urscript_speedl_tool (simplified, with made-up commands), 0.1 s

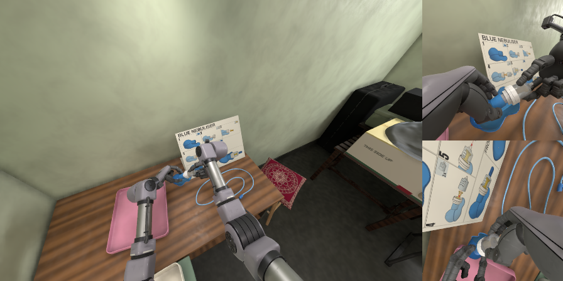R -97 640 421, -88 47 -9, 46 88 12, 27, tips 11 26 124, 22 66 125, 5 69 125, -12 43 56, -28 40 51. L -168 667 411, 67 71 22, 11 20 -97, 26, tips 15 -24 125, 22 -64 126, 5 -66 126, -11 -40 66, -27 -38 60. Base. Head -13 44. Camera 787, 0 70 72, 100 0 0

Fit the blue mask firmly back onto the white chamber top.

right: speedl(in_tool([0.000, 0.000, 0.000, 0.00, 0.00, 0.00]), a=5)
right: rq_move(223)
right: set_thumb([0.000, 0.000, 0.000])
right: set_index([0.000, 0.000, 0.000])
right: set_middle([0.000, 0.000, 0.000])
right: set_ring([0.000, 0.000, 0.000])
right: set_little([0.000, 0.000, 0.000])
left: speedl(in_tool([0.000, 0.000, 0.000, 0.00, 0.00, 0.00]), a=5)
left: rq_move(205)
left: set_thumb([0.004, -0.068, -0.015])
left: set_index([0.000, 0.000, 0.000])
left: set_middle([0.000, 0.045, -0.007])
left: set_ring([0.000, 0.000, 0.000])
left: set_little([0.000, 0.000, 0.000])
set_base([0.000, 0.000, 0.00])
set_head([0.00, 0.00])
